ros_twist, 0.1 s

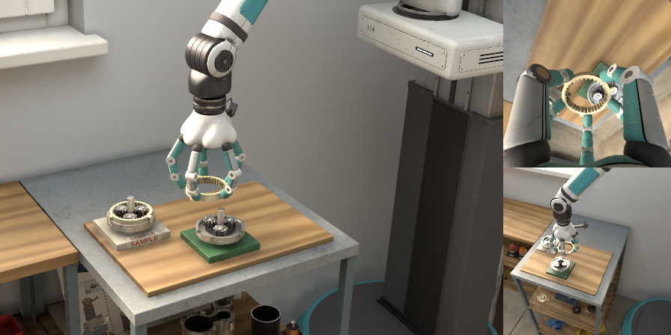R 652 124 113, 0 0 -100, 28 96 0, 76, tips 0 -47 146, 43 -14 146, 27 36 146, -27 38 146, -45 -15 146. Camera 1293 1396 812, -45 -78 -42, -87 48 4

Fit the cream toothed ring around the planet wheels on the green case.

twist: {linear: {x: 0.009, y: 0.166, z: -0.027}, angular: {x: -0.02, y: -0.01, z: -1.03}}
gripper: {position: 0.062}
thumb: {thumb_x: 0.000, thumb_y: 0.000, thumb_z: 0.000}
index: {index_x: 0.000, index_y: 0.000, index_z: 0.000}
middle: {middle_x: 0.000, middle_y: 0.000, middle_z: 0.000}
ring: {ring_x: 0.000, ring_y: 0.000, ring_z: 0.000}
little: {little_x: 0.000, little_y: 0.000, little_z: 0.000}
